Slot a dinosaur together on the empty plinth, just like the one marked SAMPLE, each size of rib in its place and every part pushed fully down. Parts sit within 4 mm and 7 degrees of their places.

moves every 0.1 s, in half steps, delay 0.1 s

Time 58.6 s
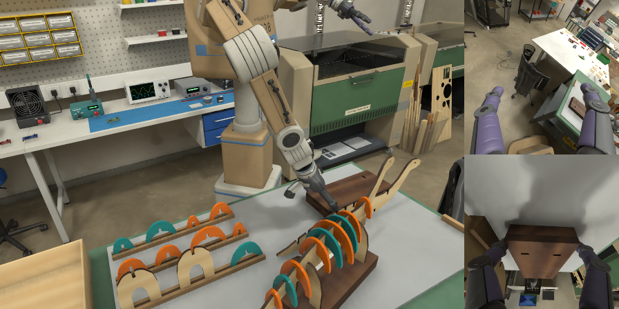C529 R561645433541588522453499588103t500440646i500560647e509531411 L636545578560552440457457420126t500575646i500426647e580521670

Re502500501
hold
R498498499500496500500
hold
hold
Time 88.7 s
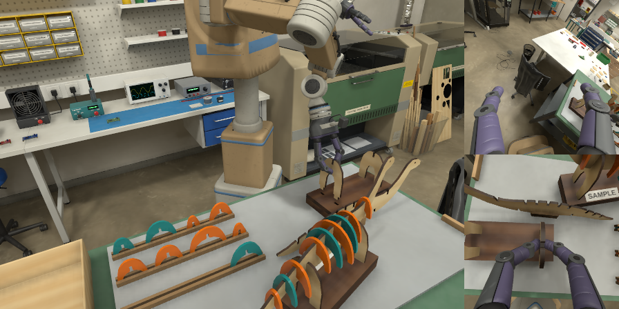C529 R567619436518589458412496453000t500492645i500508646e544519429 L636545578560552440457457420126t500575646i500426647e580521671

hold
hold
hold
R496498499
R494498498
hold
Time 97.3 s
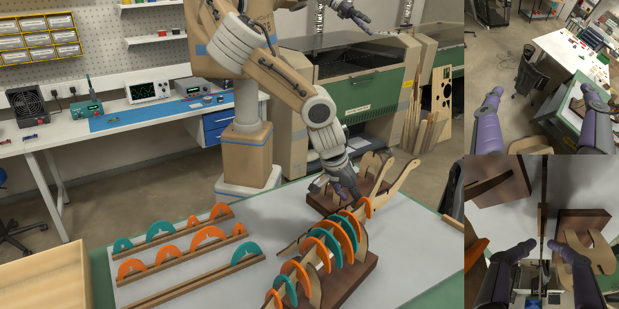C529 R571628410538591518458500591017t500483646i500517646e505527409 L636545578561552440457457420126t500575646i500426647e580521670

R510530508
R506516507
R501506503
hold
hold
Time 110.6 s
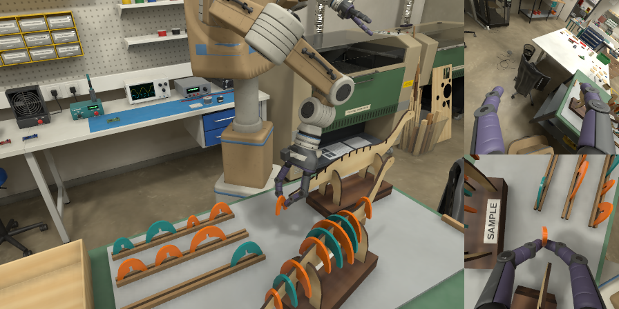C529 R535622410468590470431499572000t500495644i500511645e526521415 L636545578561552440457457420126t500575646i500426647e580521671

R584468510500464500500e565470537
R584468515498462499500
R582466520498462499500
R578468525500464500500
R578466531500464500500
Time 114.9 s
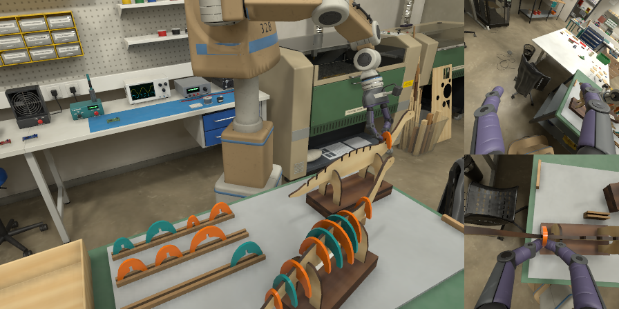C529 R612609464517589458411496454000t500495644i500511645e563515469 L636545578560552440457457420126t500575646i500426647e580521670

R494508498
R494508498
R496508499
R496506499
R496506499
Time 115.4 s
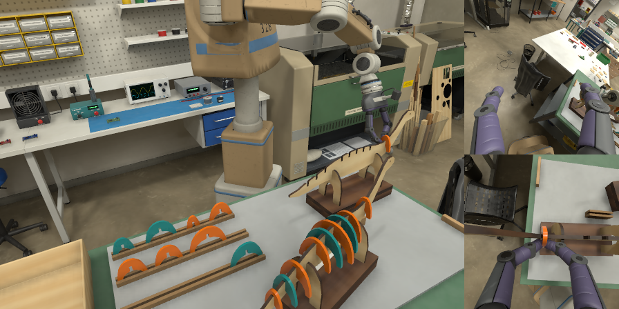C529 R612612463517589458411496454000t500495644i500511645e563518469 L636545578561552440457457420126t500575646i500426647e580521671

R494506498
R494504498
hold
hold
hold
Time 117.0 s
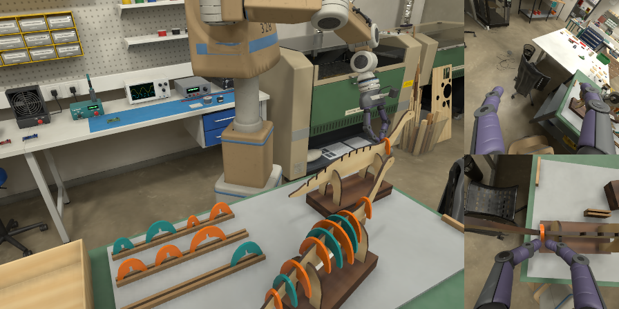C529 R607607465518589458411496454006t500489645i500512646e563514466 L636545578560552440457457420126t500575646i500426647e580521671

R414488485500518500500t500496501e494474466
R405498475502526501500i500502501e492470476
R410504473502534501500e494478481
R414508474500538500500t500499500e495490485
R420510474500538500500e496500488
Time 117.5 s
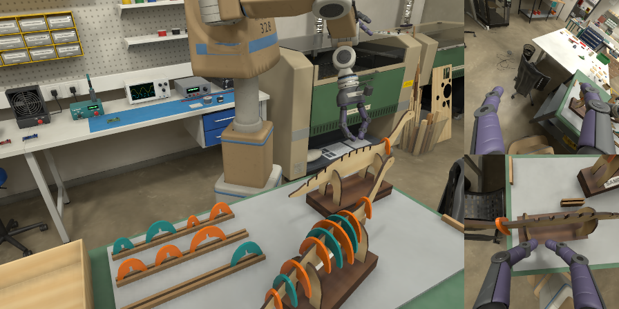C529 R587607460510589456404498474011t500486646i500514647e561508458 L636545578560552440457457420126t500575646i500426647e580521671

R423512473502538501500e494502483
R421512472502538501500e494496483
R420512474500538500500
R420510474500538500500
R422510475502538501500
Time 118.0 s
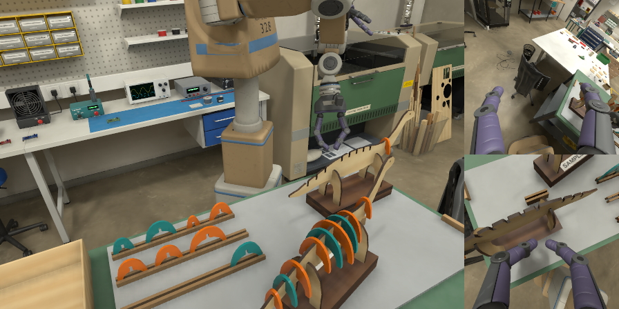C529 R566610454496590456400499508012t500485646i500514647e558508451 L636545578560552440457457420126t500575646i500426647e580521671

R424510474502536501500
R423512473500536500500
R423510473500536500500
R423510473500538500500
R423510473502538501500
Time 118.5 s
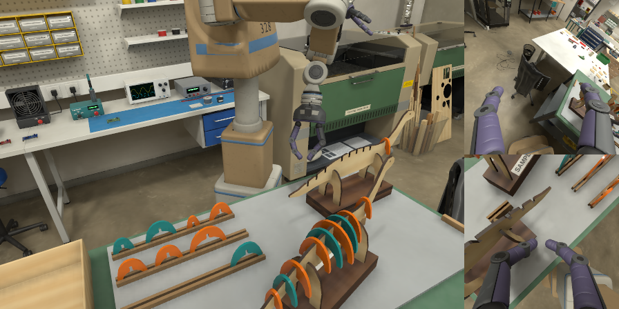C529 R545613447482590460409500541012t500485646i500514647e552512439 L636545578560552440457457420126t500575646i500426647e580521671

R424510474503536499500
R422512475501536498500
R422512475500536500500
R421510472500538500500
R423512473501538498500
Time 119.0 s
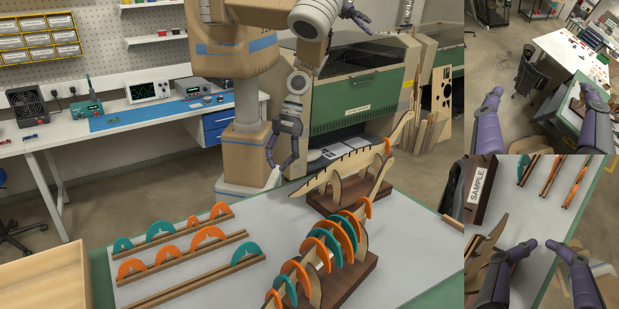C529 R525617441471590469428500569012t500485646i500514647e540516424 L636545578560552440457457420126t500575646i500426647e580521671

R423514473503536499500
R419516472503534499500e409522447
R411522471501530498500e388532445
R411528471500524500500e387534455
R425534472500514500500e405530473
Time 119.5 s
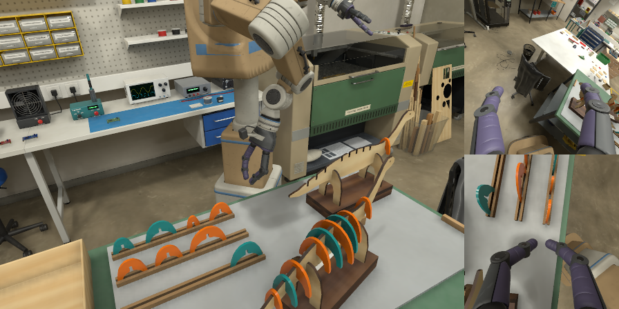C529 R503622433464591481453500588012t500485646i500514647e514522410 L636545578560552440457457420126t500575646i500426647e580521671

R448534480500506500500e436528489
R471530491e465526497
R488518498
R496506499
hold
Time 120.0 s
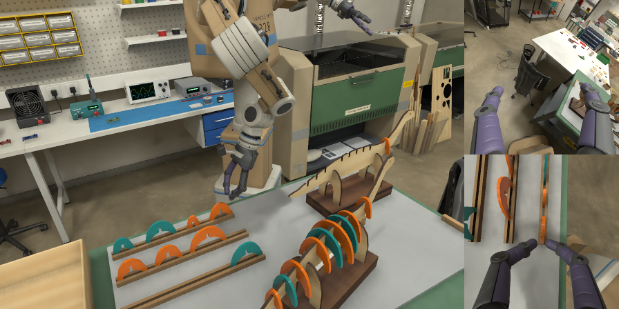C529 R493630429462591483457500590012t500485646i500514647e504527409 L636545578560552440457457420126t500575646i500426647e580521670

hold
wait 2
R499498502
R500498504
hold
hold
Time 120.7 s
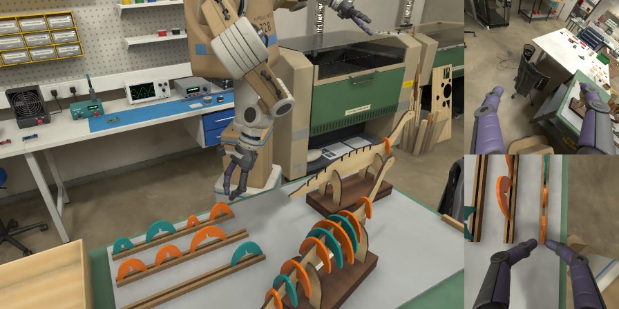C529 R494630430463591483457500590012t500485646i500514647e505528409 L636545578561552440457457420126t500575646i500426647e580521670

hold
R492512499t500498500i500502500
R487526495e484522503
R483532494e475528503
R485532494e477526504
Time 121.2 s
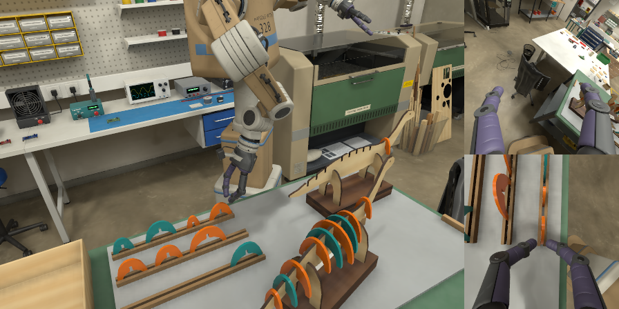C529 R492634429462591483457500590015t500483646i500515647e502531409 L636545578560552440457457420126t500575646i500426647e580521670

R489524496
R493514497
R496504500
hold
R497498501
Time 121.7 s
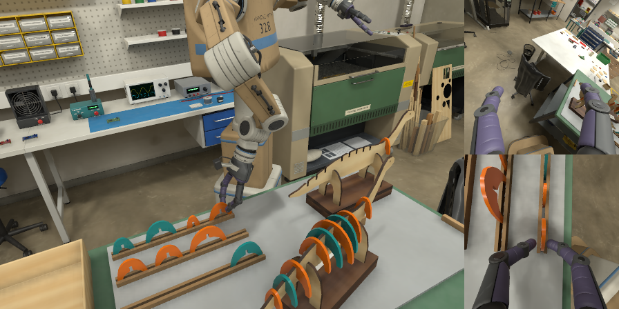C529 R490639428462591483457500590016t500483646i500516647e500534410 L636545578561552440457457420126t500575646i500426647e580521670

hold
Rt500505500i500495500
hold
Rt500505500i500495500
Rt500505500i500494500
Rt500505500i500495500
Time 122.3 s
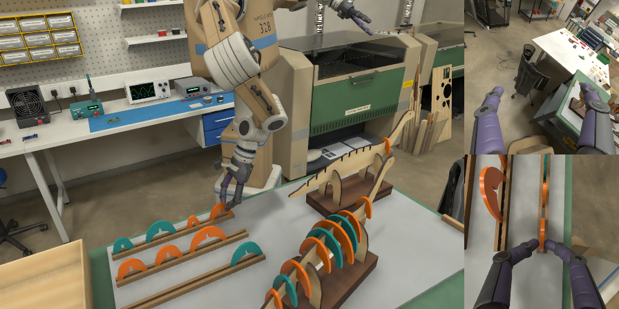C529 R490639428463591483457500590005t500489646i500510647e500534410 L636545578561552440457457420126t500575646i500426647e580521670

Rt500502500i500499500
Rt500508496i500486493
Rt500517491i500472484
R497496501t500523486i500464476
R497480501
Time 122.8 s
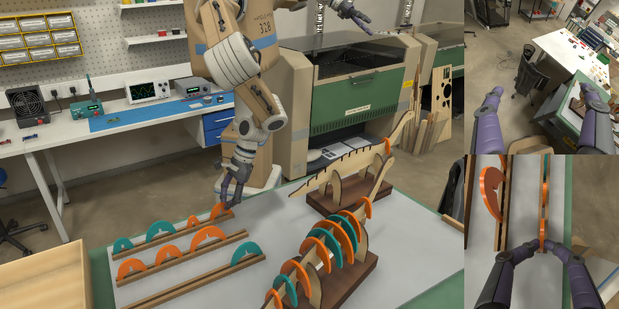C529 R490639429463591483457500590000t500492645i500508646e500534410 L636545578561552440457457420126t500575646i500426647e580521670

R502460501t500523486
R515444499
R534438500501496498500i500465477
R558438500501488496500
R577442501503478493500e548460499
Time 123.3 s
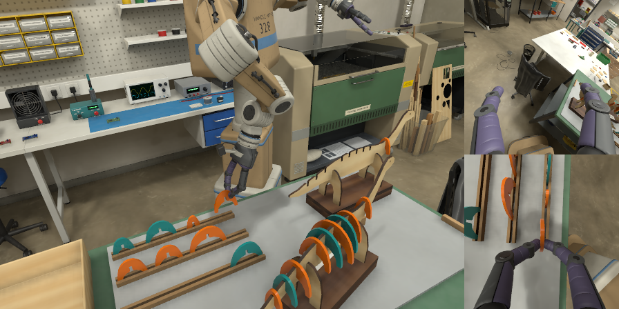C529 R499624428466592482452500588000t500492645i500508646e500527408 L636545578561552440457457420126t500575646i500426647e580521670

R581450501505472491500e552458503
R579456500507466492500e547458505
R573462500507466494500e535466503
R570464501507466492500e526468504
R570464503507464492500e529464507
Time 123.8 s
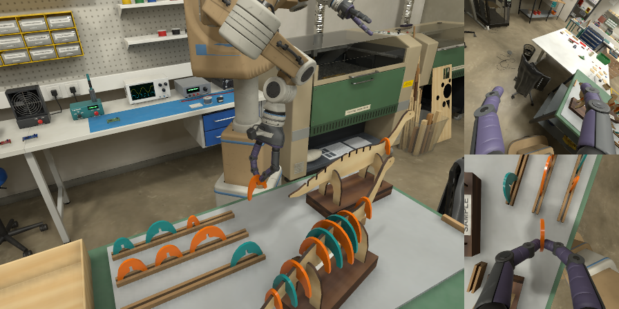C529 R521613428480596479427499569000t500492645i500508646e510516408 L636545578561552440457457420126t500575646i500426647e580521670

R571464503507464494500e534464511
R574464507506464496500e536468511
R576464509505464498500e539470515
R574462513504464500500e546462519
R573462517503464499500e550458525
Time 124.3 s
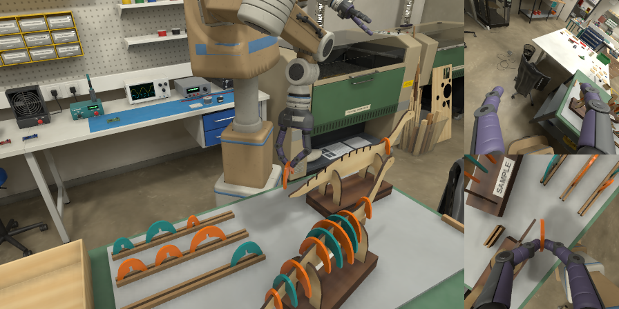C529 R542604430489597479408499540000t500492645i500508646e520507412 L636545578561552440457457420126t500575646i500426647e580521671

R574462519501464498500
R571464522500466500500
R569464526497464501500e557462543
R570462529496462500500e558456550
R565462531494464500500
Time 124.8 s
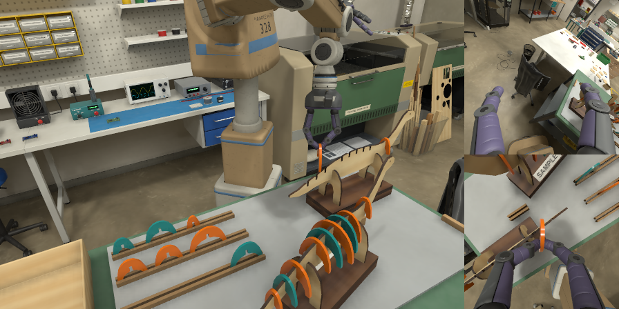C529 R560596436495597475401498511000t500492645i500508646e534497422 L636545578561552440458457420126t500575646i500426647e580521671

R566464535491464501500
R561468536491466501500e549472557
R563468537490466498500e546466564
R561472536488466498500e543470567
R562478538488466498500
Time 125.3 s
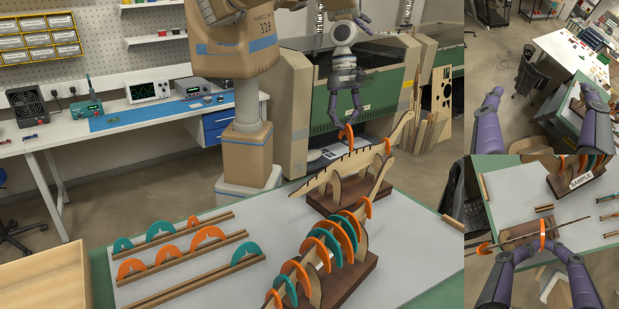C529 R578587446505594466402497479000t500492645i500508646e547488438 L636545578561552440458457420126t500575646i500426647e580521671

R566490540489468496500
R566506540489470496500
R556534534491476496500
R540556526495482496500
R521562512498490495500
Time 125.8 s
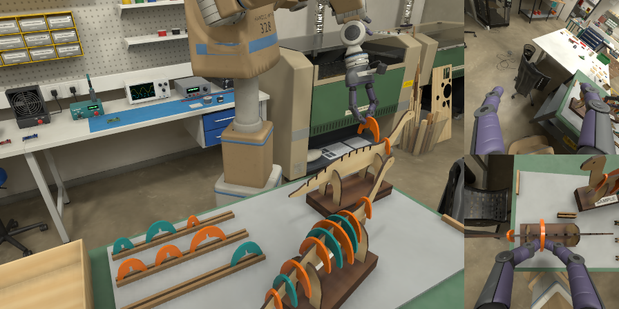C529 R595593456515591461410496456000t500492645i500508646e557494453 L636545578561552440458457420126t500575646i500426647e580521670

R504554501499496497500
R496542499
R496526499
hold
hold
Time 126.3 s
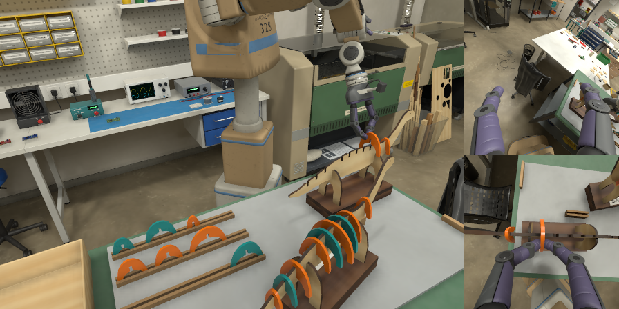C529 R596603456517590460411496454000t500492645i500508646e559502455 L636545578561552440457457420126t500575646i500426647e580521671

R496498500
hold
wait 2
R495498496
Rt500522488i500464476
R495498496
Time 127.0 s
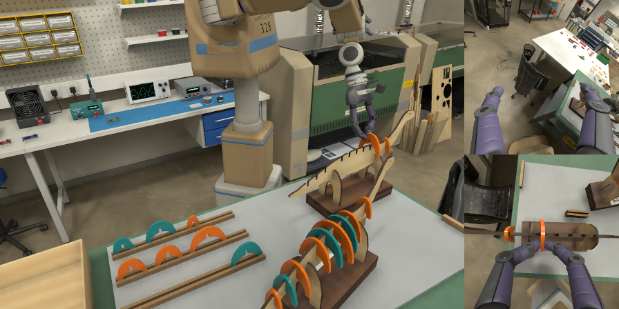C529 R595603456517590460411496454000t500492645i500508646e559502454 L636545578560552440457457420126t500575646i500426647e580521671

hold
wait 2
R496500499
R496504499499502502500
R496506499
R498508499
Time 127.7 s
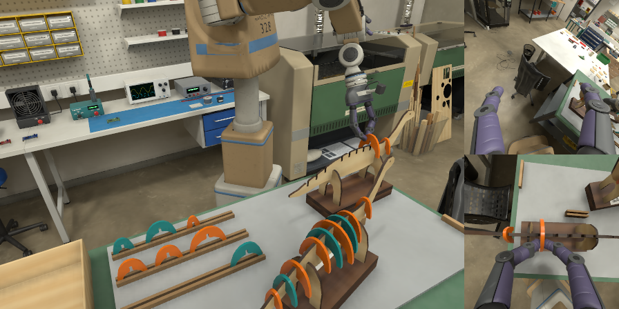C529 R595604456515590460411495455000t500492645i500508646e560503455 L636545578560552440457457420126t500575646i500426647e580521671

R499508497
R497510497
R496510499
R496510500
R496508499
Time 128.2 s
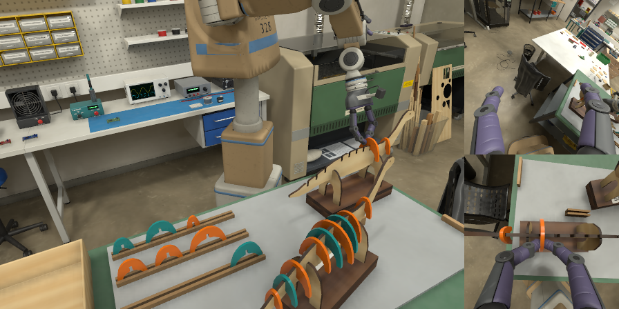C529 R595607456515590460411495455000t500492645i500508646e560506455 L636545578560552440457457420126t500575646i500426647e580521671

R496508499e501518498
R496508499e501526496
R496508499e501524496
R496508499e502518501
R496508499
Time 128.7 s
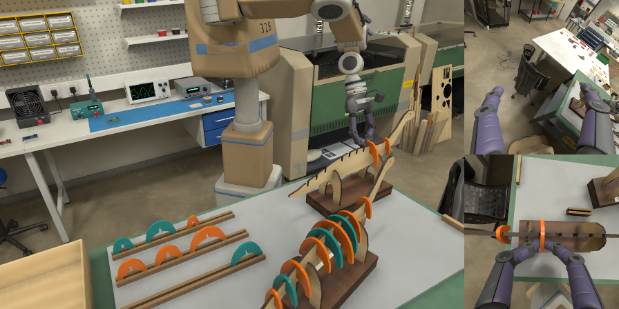C529 R595610456515590460411495455000t500492645i500508646e560510454 L636545578561552440457457420126t500575646i500426647e580521671

R496506499
hold
hold
hold
Rt500512495i500480490
Rt500501500i500499500
